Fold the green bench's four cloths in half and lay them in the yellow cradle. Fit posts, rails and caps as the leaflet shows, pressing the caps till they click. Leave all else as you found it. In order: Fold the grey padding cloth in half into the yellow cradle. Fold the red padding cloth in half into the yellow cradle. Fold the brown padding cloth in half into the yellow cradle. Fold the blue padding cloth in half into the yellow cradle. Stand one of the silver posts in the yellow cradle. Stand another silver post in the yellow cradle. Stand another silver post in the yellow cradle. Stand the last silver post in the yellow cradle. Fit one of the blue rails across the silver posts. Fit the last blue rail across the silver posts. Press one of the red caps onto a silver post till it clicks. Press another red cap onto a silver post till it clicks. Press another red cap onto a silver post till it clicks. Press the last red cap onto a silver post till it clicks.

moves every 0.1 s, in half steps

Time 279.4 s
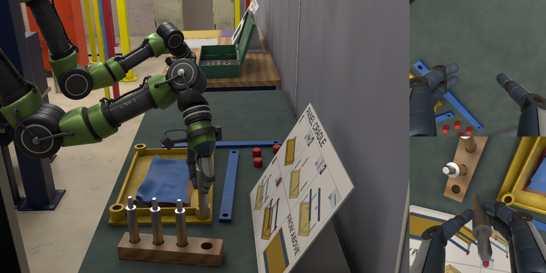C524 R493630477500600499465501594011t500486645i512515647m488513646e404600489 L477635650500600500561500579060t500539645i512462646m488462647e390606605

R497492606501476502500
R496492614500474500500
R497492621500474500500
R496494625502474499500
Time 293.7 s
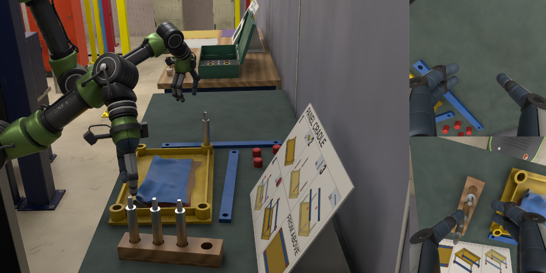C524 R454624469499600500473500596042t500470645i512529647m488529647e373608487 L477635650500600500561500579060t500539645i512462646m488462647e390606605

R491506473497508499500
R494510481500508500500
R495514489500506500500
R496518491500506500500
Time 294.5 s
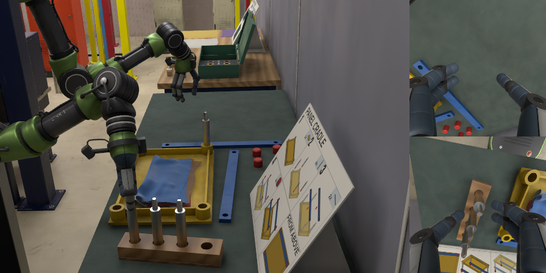C524 R453631466500600500478500598042t500470645i512529647m488529647e370608487 L477635650500600500561500579060t500539645i512462646m488462647e390606605

R497550499
R497550499
R498544501
R498540501
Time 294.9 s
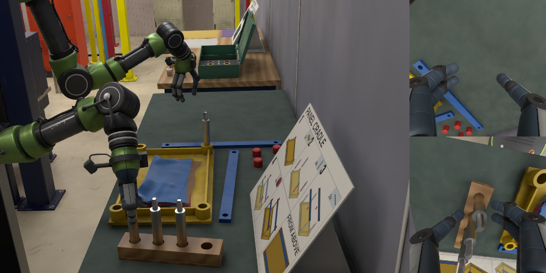C524 R453640466500600500478500598042t500470645i512529647m488529647e367608487 L477635650500600500561500579060t500539645i512462646m488462647e390606605

R498536501
R497534499
R497528499
R497524499
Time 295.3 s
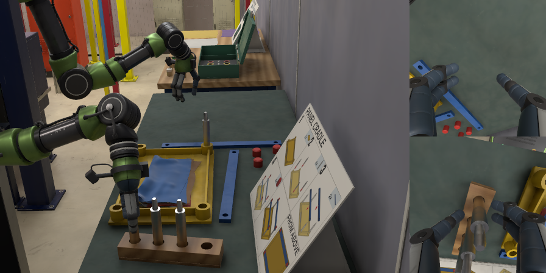C524 R453645466500600500478500598042t500470645i512529647m488529647e365608487 L477635650500600500561500579060t500539645i512462646m488462647e390606605

R497518499
R497512499
R499506498
hold
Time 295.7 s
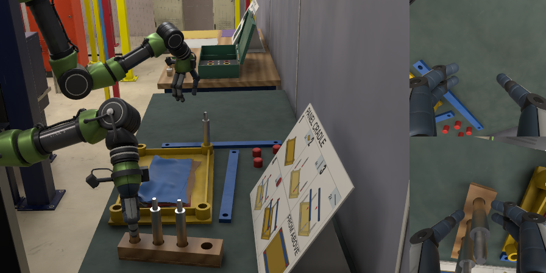C524 R453647466500600500478500598042t500470645i512529647m488529647e365608488 L477635650500600500561500579060t500539645i512462646m488462647e390606605

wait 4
R498500501
hold
hold
R498500501i500499500m500499500
Rt500505499i500496499m500496499
Rt500503500i500496500m500497500
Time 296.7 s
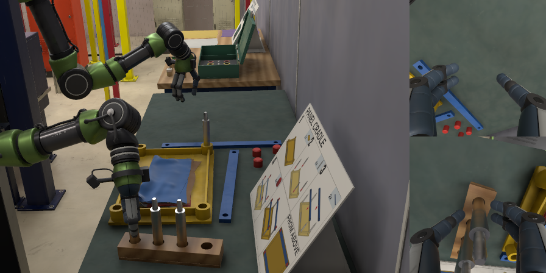C524 R453648466500600500478500598038t500472645i512527646m488527646e365608488 L477635650500600500561500579060t500539645i512462646m488462647e390606605

Rt500503500i500497500m500497500
Rt500508498i500493499m500493499
Rt500501500i500498500m500499500
Rt500507499i500494499m500495499
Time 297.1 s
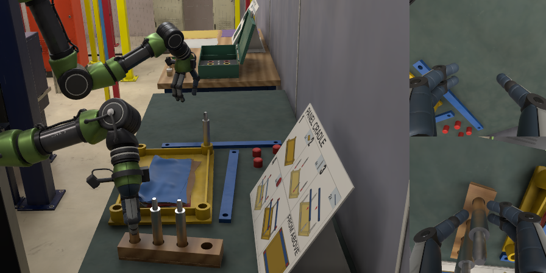C524 R453648466500600500478500598026t500478644i512521646m488522646e365608488 L477635650500600500561500579060t500539645i512462646m488462647e390606605

Rt500497502i500502501m500501501
Rt500502502i500496501m500497501
Rt500502501i500496501m500497501
Rt500505500i500495500m500495500
Rt500506500i500494500m500495500
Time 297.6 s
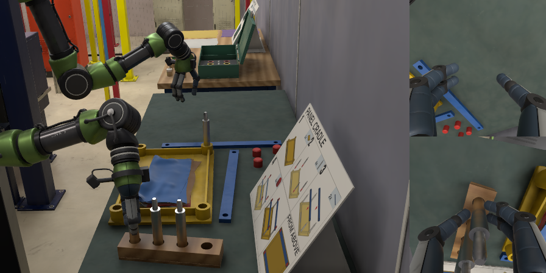C524 R453648466500600500478500598021t500481646i512518647m488519647e365608488 L477635650500600500561500579060t500539645i512462646m488462647e390606605

Rt500505500i500494500m500495500
Rt500505500i500494500m500495500
Rt500501500i500499500m500495500
Rt500502499i500497499m500499500
Rt500508497i500493497m500496498
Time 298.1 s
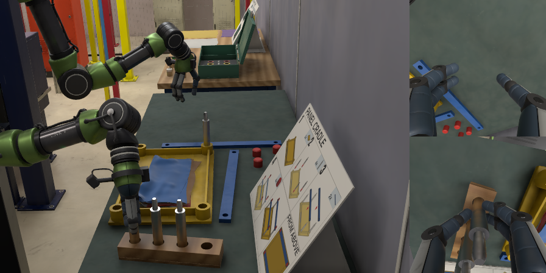C524 R453648466500600500478500598015t500483646i512515648m488515647e365608488 L477635650500600500561500579060t500539645i512462646m488462647e390606605

Rt500514494i500489495m500492496
Rt500513495i500489496
Rm500492497
hold
Rt500511496
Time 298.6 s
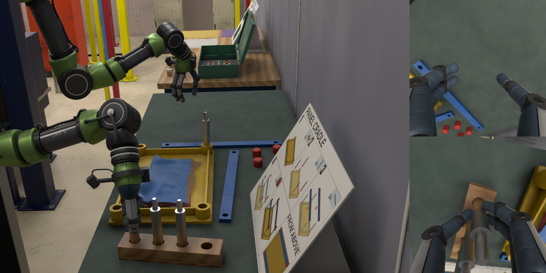C524 R453648466500600500478500598012t500485645i512514647m488514646e365608488 L477635650500600500561500579060t500539645i512462646m488462647e390606605

hold
hold
R497496499
R497494499
R497490499
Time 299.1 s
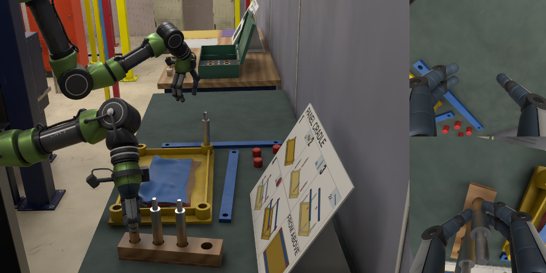C524 R453647466500600500478500598012t500485645i512514647m488514646e365608488 L477635650500600500561500579060t500539645i512462646m488462647e390606605

R498488501
R498484501
R498480501
R498478501
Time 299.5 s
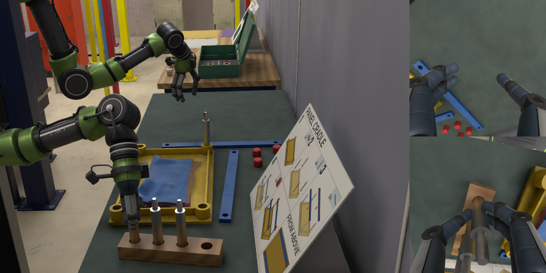C524 R453645466500600500478500598012t500485645i512514647m488514646e365608487 L477635650500600500561500579060t500539645i512462646m488462647e390606605

R498476501t500512495i500488495m500491497
R497474499t500514494i500487495m500490496
R497472499t500516493i500485494m500488495
R497472499
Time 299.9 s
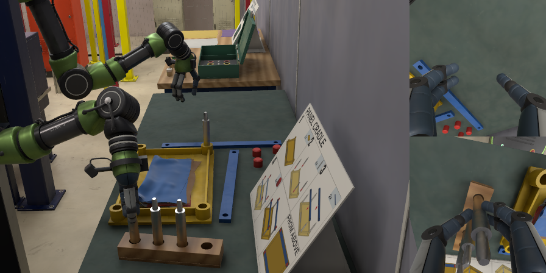C524 R453641466500600500478500598011t500485645i512514647m488514646e366608487 L477635650500600500561500579060t500539645i512462646m488462647e390606605

R498470501t500515494
R498468501m500489496
R499466503
R498468510500496500500
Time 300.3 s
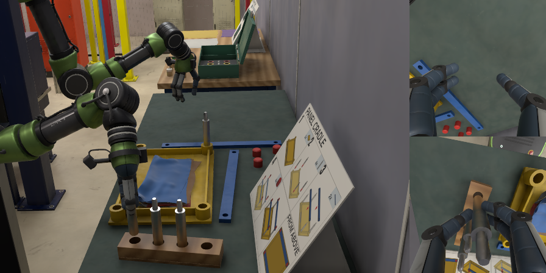C524 R453636466500600500478500598011t500485645i512514647m488514646e367608487 L477635650500600500561500579060t500539645i512462646m488462647e390606605

R495468519500494500500
R491472534500488500500
R488474549502482499500
R486480560502478499500
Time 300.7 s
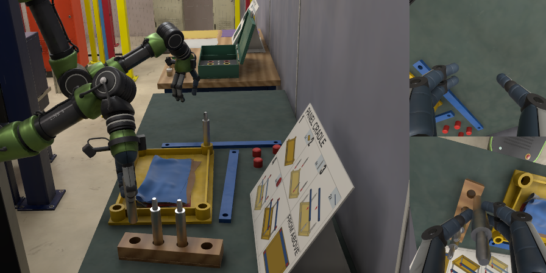C524 R452631472500600500471500596011t500485645i512514647m488514646e367608488 L477635650500600500561500579060t500539645i512462646m488462647e390606605

R485482567502476499500
R485488573500476500500
R486490580500474500500
R485492587500472500500
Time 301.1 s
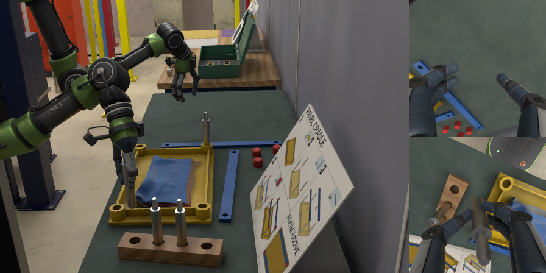C524 R450629485500600499457501590011t500485645i512514647m488514646e365608487 L477635650500600500561500579060t500539645i512462646m488462647e390606605

R485492593503472501500
R484492600503470501500
R483494605503468501500
R483494609500468500500
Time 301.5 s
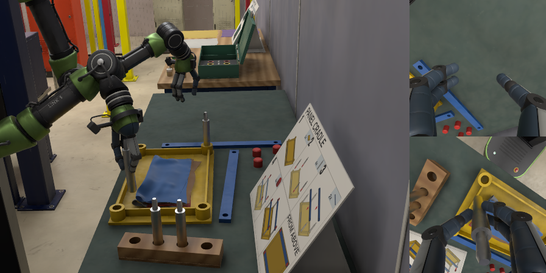C524 R448628502500600500442500581011t500485645i512514647m488514646e364608487 L477635650500600500561500579060t500539645i512462646m488462647e390606605

R484496611500468500500
R484496611502468499500
R484498611503468501500
R484498611503468501500
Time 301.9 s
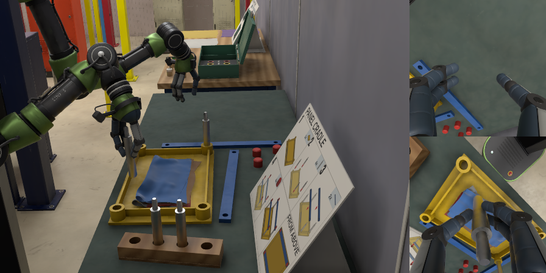C524 R445628521500600499428501569011t500486645i512514647m488514646e367608489 L477635651500600500561500579060t500539645i512462646m488462647e390606605

R485498613503468501500
R484498617502468499500
R487500623502468499500
R486500627502466499500
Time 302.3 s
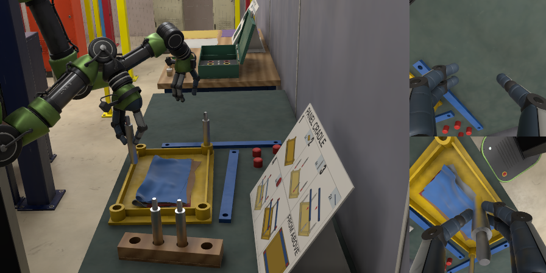C524 R444628541500600499416501555011t500486645i512514647m488514646e372607494 L477635651500600500561500579060t500539645i512462646m488462647e390606605

R487502629503466501500
R486502627503468501500
R489502622503470501500
R489502613502472499500
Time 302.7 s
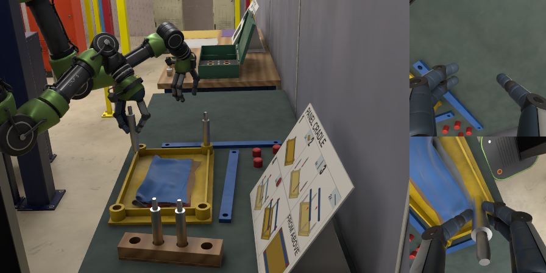C524 R442629562500600500408500538011t500486645i512514647m488514646e377606503 L477636651500600500561500579060t500539645i512462646m488462647e390606605

R490502604502474499500
R491504591502478499500
R491504577503482501500
R493506566502486499500
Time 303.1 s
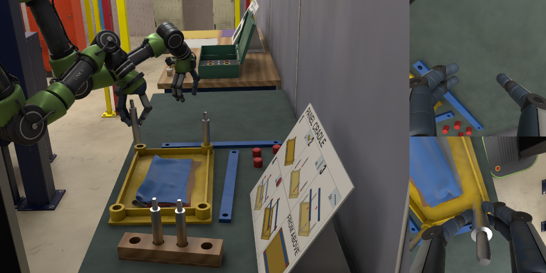C524 R441630578500600500403500526011t500486645i512514647m488514646e381603512 L477636651500600500561500579060t500539645i512462646m488462647e390606605

R493508560502488499500
R493510551500490500500
R493510546500490500500
R494512537500492500500
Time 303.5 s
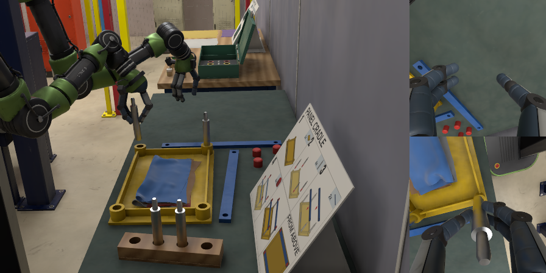C524 R440632587500600499402500520011t500486645i512514647m488514646e382601518 L477636651500600500561500579060t500539645i512462646m488462647e390606605

R495512530
R495510519
R497506512502498499500
hold
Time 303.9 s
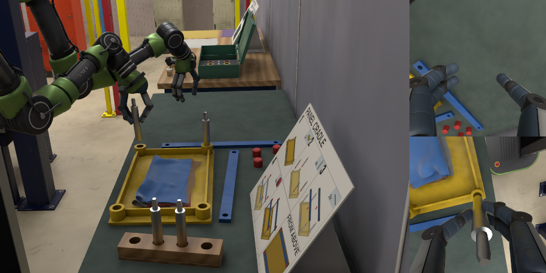C524 R440634591500600500402500518011t500486645i512514647m488514646e383600520 L477636651500600500561500579060t500539645i512462646m488462647e390606605

hold
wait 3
R499498498
R499502498501500502500
R501508497500500504500
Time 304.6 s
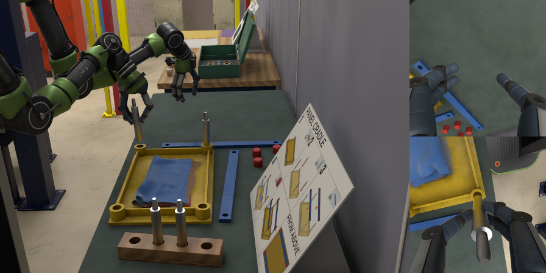C524 R440634591500600500402500518011t500486645i512514647m488514646e383600520 L477636651500600499561500579060t500539645i512462646m488462647e390606605

R503510497498500505500
R503512497498500505500
R503510497
R501508497500500504500
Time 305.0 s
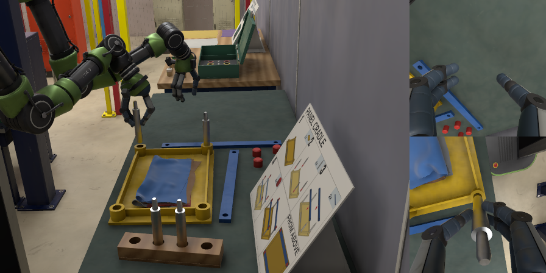C524 R440636591497600499402497518011t500486645i512514647m488514646e384600521 L477636651500600500561500579060t500539645i512462646m488462647e390606605

R499506498
R499504498
R498504496
R498504496
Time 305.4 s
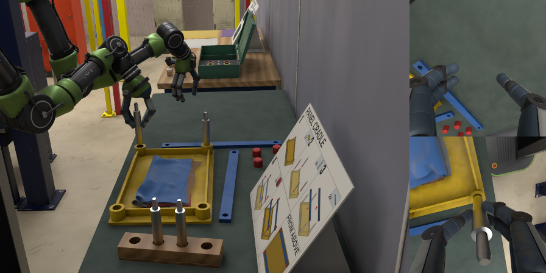C524 R441637591496600499402496518011t500486645i512514647m488514646e384600521 L477636651500600500561500579060t500539645i512462646m488462647e390606605

R497506497
R497506499
R497508499
R499508498
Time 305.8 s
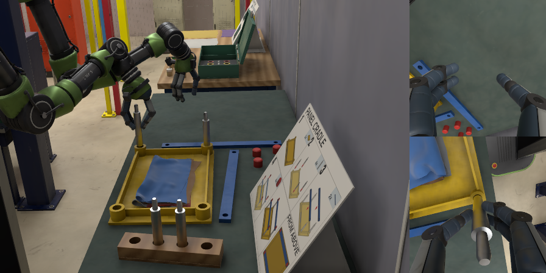C524 R441639590495600499402496518011t500486645i512514647m488514646e384600521 L477636651500600499561500579060t500539645i512462646m488462647e390606605

R499510498
R499510498
R497512497
R497512497
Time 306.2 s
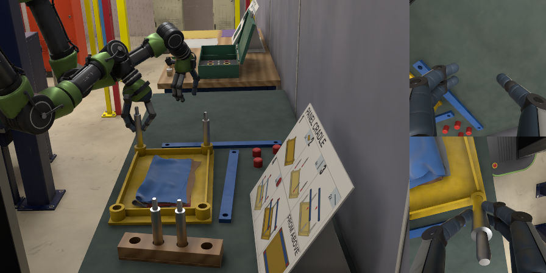C524 R441641590496600499402496518011t500486645i512514647m488514646e384600520 L477636651500600499561500579060t500539645i512462646m488462647e390606605

R497512497
R497512499
R497512499
R499512498t500514494i500484493m500488495
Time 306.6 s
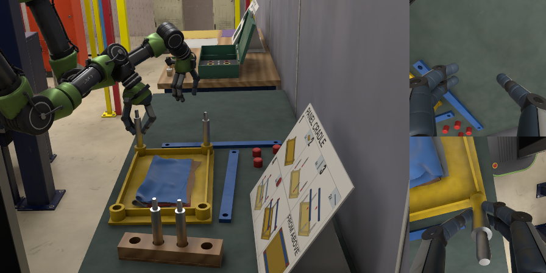C524 R441643590495600499402496518011t500486645i512514647m488514646e383600520 L477636651500600500561500579060t500539645i512462646m488462647e390606605

R499512498
R499512498
R497512499
R497510499
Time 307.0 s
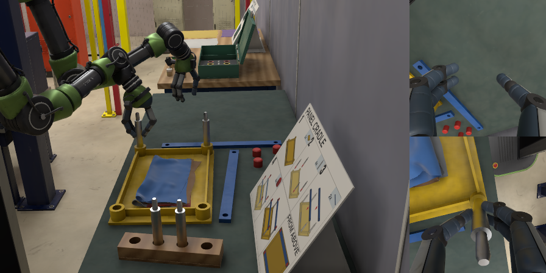C524 R441646590495600499402496518011t500485645i512514647m488514646e383600520 L477636651500600500561500579060t500539645i512462646m488462647e390606605

R497510499
R497510499
R499508498
hold
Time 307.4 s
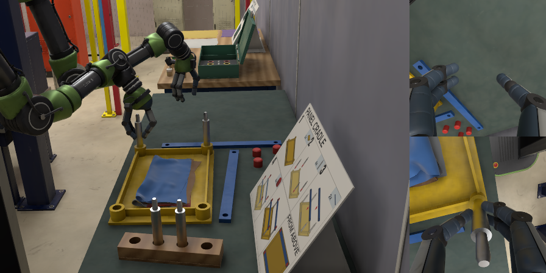C524 R441647591496600499402496518011t500485645i512514646m488514646e383600520 L477635651500600500561500579060t500539645i512462646m488462647e390606605

R498506496
R499498498
hold
hold
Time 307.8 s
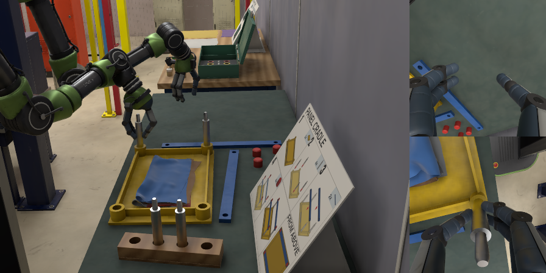C524 R441647591496600499402496518011t500485645i512514646m488514646e383600520 L477636651500600499561500579060t500539645i512462646m488462647e390606605

R497500497
hold
hold
R497496497t500510496i500488495m500492497
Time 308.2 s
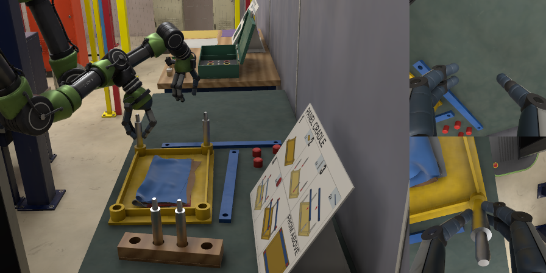C524 R441647591496600499402496518011t500485645i512514646m488514646e383600520 L477635651500600500561500579060t500539645i512462646m488462647e390606605

R499494498t500504499i500496499m500497499
R499494498t500499500i500501500m500501500
Rt500498500i500502500m500502500
Rt500497500i500503500m500503500
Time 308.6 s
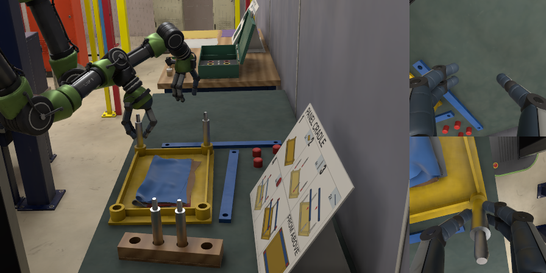C524 R441646590495600499402496518016t500482645i512516647m488516646e383600520 L477636651500600499561501579060t500539645i512462646m488462647e390606605

Rt500497500i500504500m500504500
Rt500488500i500513499m500513500
hold
Ri500509500
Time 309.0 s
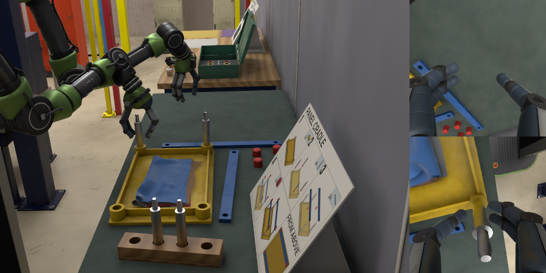C524 R441646590496600499402496518037t500472645i512527646m488527646e383600520 L477636651500600500561500579060t500539645i512462646m488462647e390606605

hold
hold
R497496497
R497488497
R497476497
